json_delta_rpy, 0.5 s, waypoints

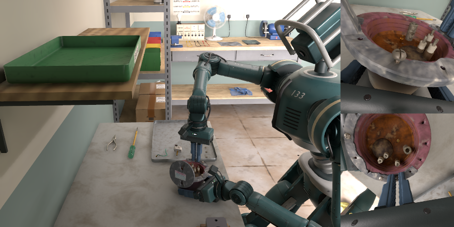R 425 -27 104, 0 1 -100, 88 -48 0, 8. L 451 27 22, 70 -65 -29, -68 -74 1, 97. Base. Camera 568 956 703, -5 -92 -39, -100 5 -1

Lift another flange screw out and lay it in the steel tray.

{"right": {"position": {"x": 0.0, "y": -0.1, "z": 14.4}, "grip": 0.00}, "left": {"position": {"x": -0.1, "y": 0.0, "z": 0.3}, "rotation": {"roll": -0.1, "pitch": -0.2, "yaw": 0.0}, "grip": 0.79}}
